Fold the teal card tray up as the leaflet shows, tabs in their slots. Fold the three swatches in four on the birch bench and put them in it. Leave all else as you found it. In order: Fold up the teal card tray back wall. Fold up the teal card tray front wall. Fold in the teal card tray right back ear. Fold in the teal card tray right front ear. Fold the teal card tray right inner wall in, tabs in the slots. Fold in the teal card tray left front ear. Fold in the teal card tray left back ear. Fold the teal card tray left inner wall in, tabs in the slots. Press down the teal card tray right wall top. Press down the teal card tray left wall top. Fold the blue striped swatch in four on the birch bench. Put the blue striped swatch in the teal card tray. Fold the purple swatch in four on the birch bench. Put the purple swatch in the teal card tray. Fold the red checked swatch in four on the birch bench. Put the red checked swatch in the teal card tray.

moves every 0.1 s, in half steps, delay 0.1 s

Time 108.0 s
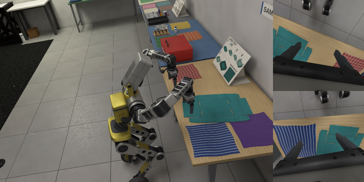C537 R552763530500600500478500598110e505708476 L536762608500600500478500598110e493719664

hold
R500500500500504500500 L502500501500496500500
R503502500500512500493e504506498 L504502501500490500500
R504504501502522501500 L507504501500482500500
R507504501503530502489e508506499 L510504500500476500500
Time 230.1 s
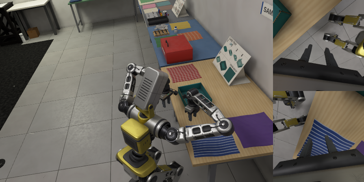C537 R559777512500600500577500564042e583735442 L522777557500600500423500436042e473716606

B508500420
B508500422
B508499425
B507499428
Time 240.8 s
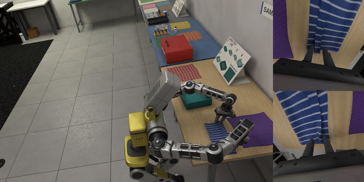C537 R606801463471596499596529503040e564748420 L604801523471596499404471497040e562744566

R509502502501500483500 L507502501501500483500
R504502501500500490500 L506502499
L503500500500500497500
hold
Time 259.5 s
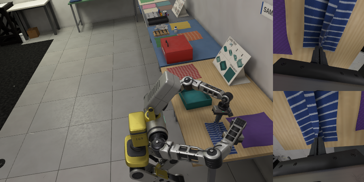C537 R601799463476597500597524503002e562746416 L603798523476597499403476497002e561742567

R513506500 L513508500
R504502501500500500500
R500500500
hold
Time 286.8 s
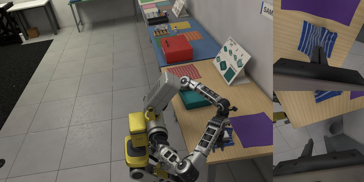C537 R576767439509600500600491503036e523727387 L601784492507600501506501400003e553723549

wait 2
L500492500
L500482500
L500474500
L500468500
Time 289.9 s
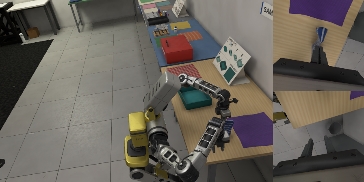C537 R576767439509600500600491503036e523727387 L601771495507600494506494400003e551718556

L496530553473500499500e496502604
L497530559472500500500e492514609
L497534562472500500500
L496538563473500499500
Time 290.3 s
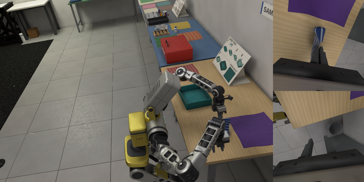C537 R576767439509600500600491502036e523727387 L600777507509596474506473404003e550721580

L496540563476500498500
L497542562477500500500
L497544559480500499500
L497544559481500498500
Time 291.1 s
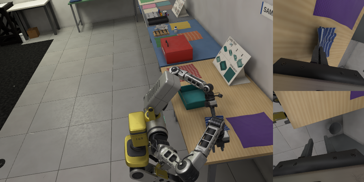C537 R576767439509600500600491502036e523727387 L599796532510584446505446416003e540740610

L498516516
hold
L500500500
hold
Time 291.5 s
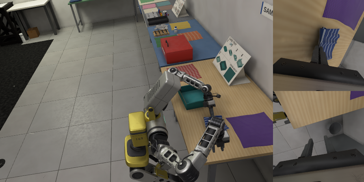C537 R576767439509600500600491502036e523726387 L598799535510582443505443418003e538742612

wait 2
L501504506
L500508510500500500523
L500508510
L499502507500500500520
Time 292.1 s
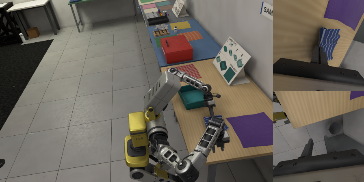C537 R576767439509600500600491503036e523726387 L598800536510582443505443418026e538743613

L500494513506500499500
L499484520513500500508
L498476524520500501500
L498472524524500502503e502458481
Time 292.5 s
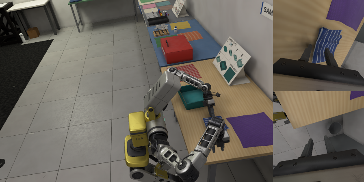C537 R576767439509600500600491503036e523726387 L598798540510585449505448415042e537739613

L499468517529500502500
L499468507532500502500
L500476497533500501500
L500484490530500501500
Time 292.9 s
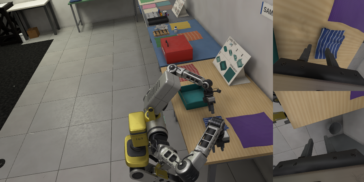C537 R576767439509600500600491503036e523727387 L598791543509595469506468405045e539729605

L502490491519500502500
L501496498507500501503
hold
hold
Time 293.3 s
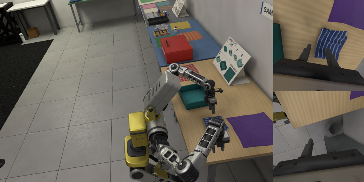C537 R576767439509600500600491503036e523727387 L598789542509598480506480402048e541726601

hold
hold
L496518486511500506493
L493536474523500510486
L492542468527498511500
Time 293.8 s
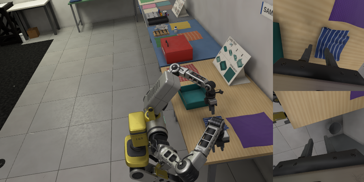C537 R576767439509600500600491502036e523727387 L597793539505599488506488401034e545726595

L493540474525498510500
L495536483516500505500
L498530493
L500522500
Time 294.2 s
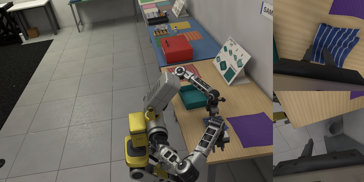C537 R576767439509600500600491502036e523727387 L596801535500600501507501400034e550726586

L500518500
L500512500
L499508502
hold
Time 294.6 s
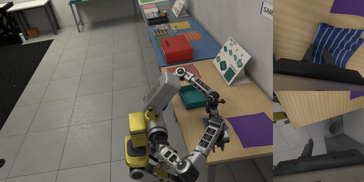C537 R576767439509600500600491503036e523727387 L596804535500600500507500400034e551728587

hold
L500504500500500500494
hold
hold
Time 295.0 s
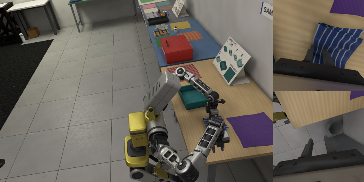C537 R576767439509600500600491502036e523727387 L596804535501600500507500400029e551728587

hold
L499502502502500501495
hold
hold
L502504501500500500495
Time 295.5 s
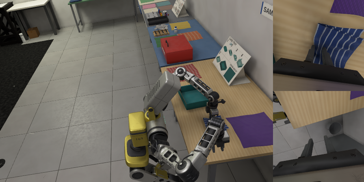C537 R576767439509600500600491502036e523727387 L596804535500600500507500400024e551728587

hold
hold
L500504500500500500494
hold
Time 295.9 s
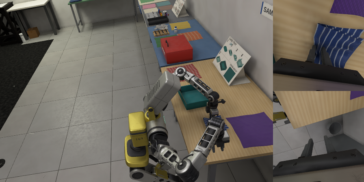C537 R576767439509600500600491502036e523727387 L596804535500600500507500400013e551728587

L500504500500500500493
L500504500500500500493
L500504500500500500495
hold
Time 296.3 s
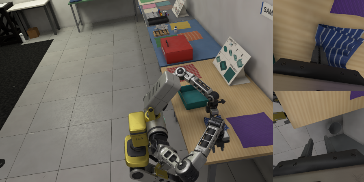C537 R576767439509600500600491503036e523727387 L596804535501600500507500400002e551728587

hold
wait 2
L500504500499500502511
hold
L500504500500500500506
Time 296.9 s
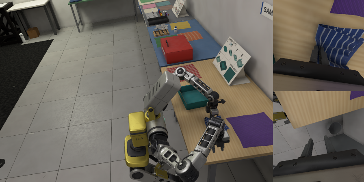C537 R576767439509600500600491502036e523727387 L596804535500600500507500400013e551728587

hold
L498502499500500500507
hold
L500504500500500500506
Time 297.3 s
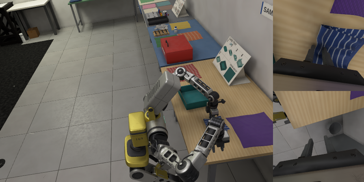C537 R576767439509600500600491502036e523727387 L596804535500600500507500400025e551728587

hold
L500502500502500501505
hold
hold
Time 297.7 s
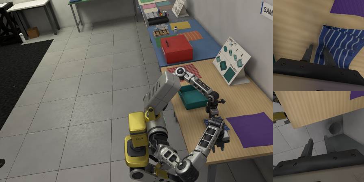C537 R576767439509600500600491502036e523727387 L596804535500600500507500400036e551728587

L500498500
L500490500500500500512
L499478502
L499468504
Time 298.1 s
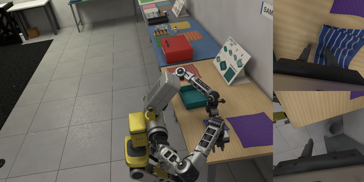C537 R576767439509600500600491502036e523727387 L596801535500600500507500400048e550727587

L499474504
L500488503
hold
hold
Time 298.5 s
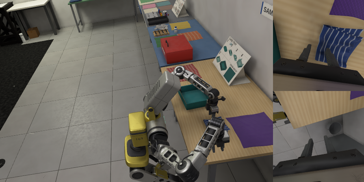C537 R576767439509600500600491502036e523727387 L596798536500600500507500400048e549725587

L501502498500500500496
L503508490
L504516482e509502482
L501520486e507502485
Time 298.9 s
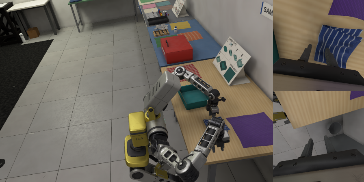C537 R576767439509600500600491502036e523727387 L597800534500600500507500400044e550726585

L499520494
L500518500
L502514501
L500510500
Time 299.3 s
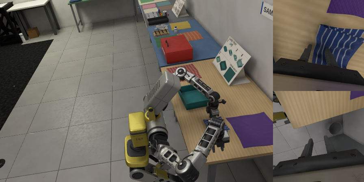C537 R576767439509600500600491503036e523727387 L597803533500600500507500400044e551727585

L500506500500500500496
L501506498
L500506497500500500496
L500506497
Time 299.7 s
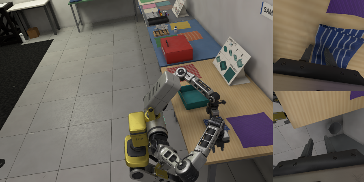C537 R576767439509600500600491503036e523727387 L597804532501600500507500400036e551727585

L500506497502500501496
L499506494
L499506494502500501496
L499506494
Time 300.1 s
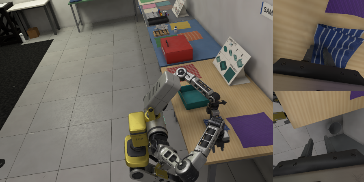C537 R576767439509600500600491503036e523727387 L597804532500600500507500400028e552727584

L498506496500500500496
L499506494
L499506494500500500496
L499506494
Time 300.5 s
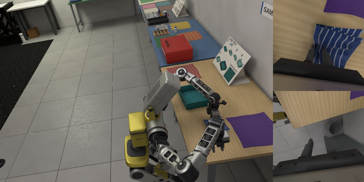C537 R576767439509600500600491502036e523727387 L597804531501600500507500400020e552727583

L498506496502500501495
L499506494
L499506494499500502496
L499506494
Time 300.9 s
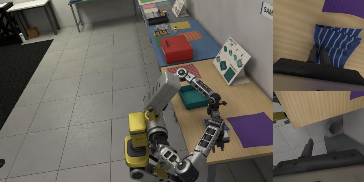C537 R576767439509600500600491502036e523727387 L597804530500600500508500400012e552727582

L499506494500500500494
L499506492500500500494
L500506490500500500495
hold
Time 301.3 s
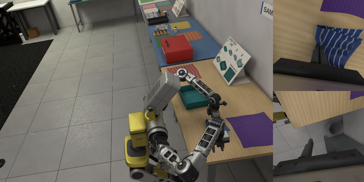C537 R576767439509600500600491502036e523727387 L597804528501600500508500400002e553727581

hold
L498506499
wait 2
L499504494499500502510
L500504490499500502516
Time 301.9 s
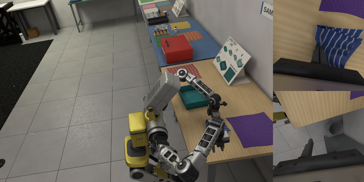C537 R576767439509600500600491503036e523727387 L597804528500600500508500400007e553728581

L500504490
L499504492500500500506
L499504492
L499504492500500500507
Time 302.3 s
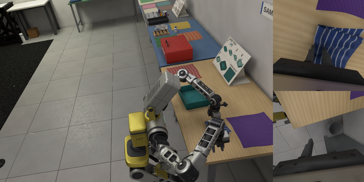C537 R576767439509600500600491502036e523727387 L597804526500600500508500400023e553728579

L499504492
L501504493500500500506
L501504493
L501504493502500501506
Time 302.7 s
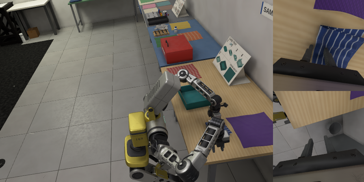C537 R576767439509600500600491502036e523727387 L597804525501600500508500400036e554728578

L499504492
L499502492500502500500
L501492493493502499500
L500480497488500498518
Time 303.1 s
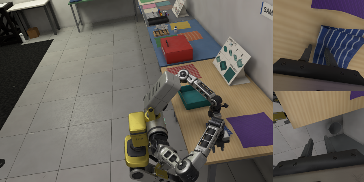C537 R576767439509600500600491502036e523727387 L597803523500600498507498400042e554728578

L499472507486500499500
L499472514483500499510
L500486516483500499500
L500500513487500500500
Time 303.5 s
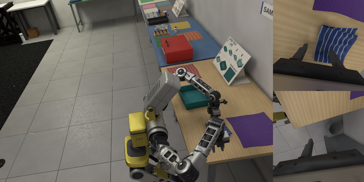C537 R576767439509600500600491503036e523727387 L597798525502599486507486401070e551728586

L498506506493500499500
hold
L500500500
hold
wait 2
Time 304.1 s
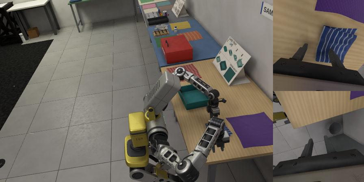C537 R576767439509600500600491502036e523727387 L597799526502599483507483402070e550729589

L521508483502500501510
L539518467504500501500
L530520465504500501500
L510514472503500500500
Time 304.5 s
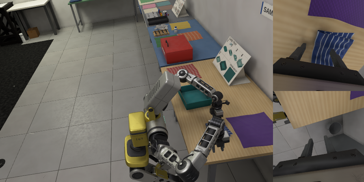C537 R576767439509600500600491502036e523727387 L603802521501599485507485401080e555732581

L502506478503500500500
L502502481500500500496
L502500484496500499500
L500498487491500498492
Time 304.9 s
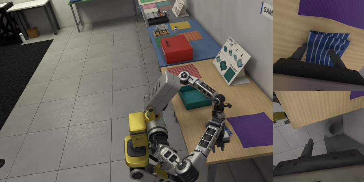C537 R576767439509600500600491503036e523727387 L603802516501599485507485401076e556732578

L499492492483500499500
L500486497476500498492
L501484498471500498500
L501484498468500498492
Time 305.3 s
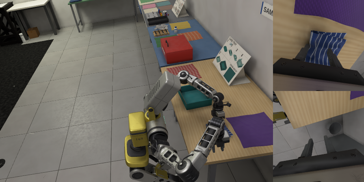C537 R576767439509600500600491503036e523727387 L603800515503595469507469405060e554735585

L500486500468500498500e487522548
L500488500468500498494e485524547
L498490499468500498500e485528544
L500492500470500499500
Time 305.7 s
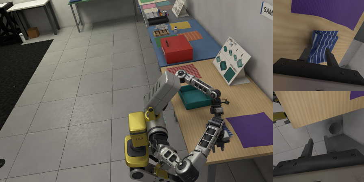C537 R576767439509600500600491502036e523727387 L603797515504585447506447415046e551740596

L500494500480500499500
hold
hold
hold
L499506504493500499497
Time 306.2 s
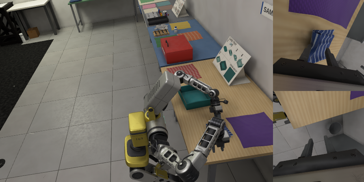C537 R576767439509600500600491502036e523727387 L603796515505580440506440421046e550743599

L499508507486500499500
L501510508483500499500
L501508506483500499497
L499506502483500499500
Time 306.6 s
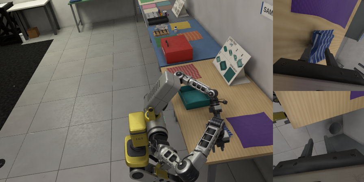C537 R576767439509600500600491503036e523727387 L603798517505573432506432427040e548749603

L500502497486500499500
L501502493
L502502491497500500500
L499502494
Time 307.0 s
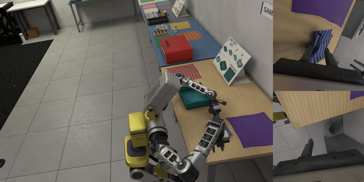C537 R576767439509600500600491502036e523727387 L603798516506567426505426433040e548752605

L500500497500500500497
hold
hold
hold
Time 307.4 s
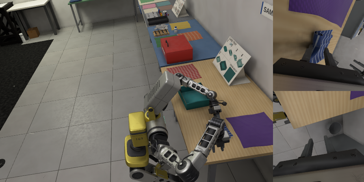C537 R576767439509600500600491502036e523727387 L603798515506567426505426433037e548752604

hold
L500504503500500500493
L499506504500500500485
L501508506
L501506506500500500492
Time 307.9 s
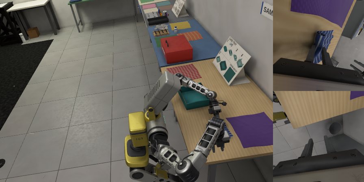C537 R576767439509600500600491502036e523727387 L603800516506567426505426433022e547753605

L499506507
L499506507503500500493
L500508510506500499493
L500508510506500499495
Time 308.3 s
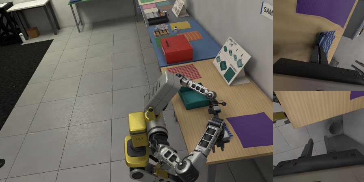C537 R576767439509600500600491502036e523727387 L603801517506569427505427432004e547753605

L499506507
hold
hold
hold
L499494502509500502500
